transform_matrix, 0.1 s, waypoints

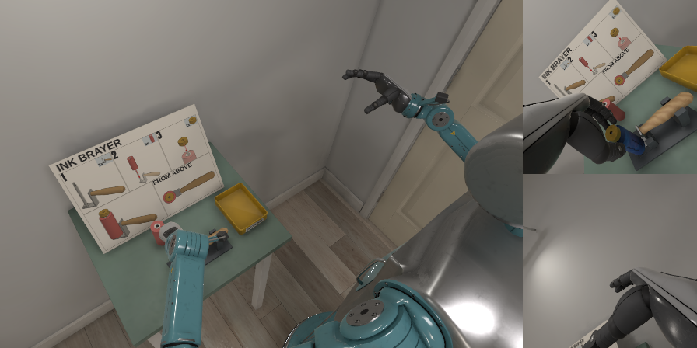R 465 -191 419, 30 95 4, 93 -30 19, 96, tips 15 -12 123, 21 106 124, 4 106 125. L 490 352 120, -1 1 -100, -100 -8 1, 35, tips 15 -22 124, 24 -72 125, 6 -72 125. Base. Camera 77 450 976, 45 -40 -80, -60 -80 6
right matrix: -0.196 0.935 0.297 0.465 0.020 -0.299 0.954 -0.191 0.980 0.193 0.039 0.419; gripper: 0.096; thumb: 0.015 -0.012 0.123; index: 0.021 0.106 0.124; middle: 0.004 0.106 0.125
left matrix: 0.079 -0.997 -0.012 0.490 -0.997 -0.079 0.011 0.352 -0.012 0.012 -1.000 0.120; gripper: 0.035; thumb: 0.015 -0.022 0.124; index: 0.024 -0.072 0.125; middle: 0.006 -0.072 0.125
base: 0.000 0.000 0.000

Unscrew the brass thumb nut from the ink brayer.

right matrix: -0.196 0.935 0.297 0.465 0.021 -0.299 0.954 -0.191 0.980 0.193 0.039 0.419
left matrix: -0.300 -0.954 -0.005 0.490 -0.954 0.300 0.007 0.353 -0.005 0.006 -1.000 0.121
base: 0.000 0.001 0.000
